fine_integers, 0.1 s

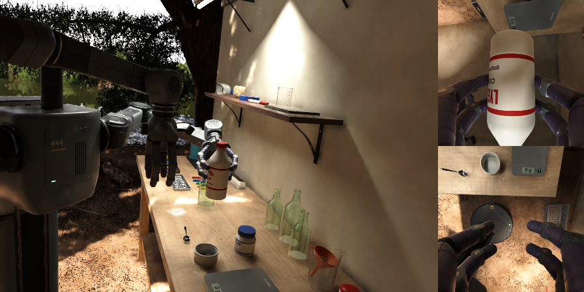R 417 67 1241, 1 -1 -100, 74 -67 1, 52, tips 22 -36 176, 22 36 176, -22 35 176, -22 -35 176. L 484 328 1211, 51 -76 -40, 83 55 0, 66, tips 22 43 175, 22 -42 175, -22 -40 175, -22 42 176. Camera 918 -629 1537, -41 89 -22, 89 44 11
41669,6674,124095,28597,12773,49,5236,2221,-3563,17593,2211,3593,17607,-2211,3529,17595,-2211,-3503,17597,48395,32805,121055,9624,17952,-6300,6551,2241,4268,17528,2211,-4203,17536,-2211,-4035,17535,-2211,4186,17566

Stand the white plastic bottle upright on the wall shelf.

41384,5929,124081,28536,12755,-81,5228,2225,-3554,17595,2211,3582,17614,-2211,3505,17586,-2211,-3465,17613,47932,35786,125436,8958,18206,-5865,5075,2222,1386,16671,2411,-3,16136,-2011,66,16134,-2011,-14,16270
